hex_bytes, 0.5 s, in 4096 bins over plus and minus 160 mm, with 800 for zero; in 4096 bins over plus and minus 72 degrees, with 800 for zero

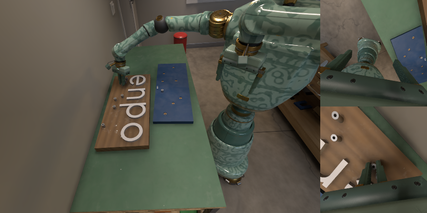R -292 637 832, -12 97 -20, -85 1 53, 14. L 243 364 444, 0 100 0, -75 0 67, 110. Base. Camera 698, -4 73 69, 100 6 0

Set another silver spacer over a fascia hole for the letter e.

7596C65D5800800800FFF800800800800800800000800800800
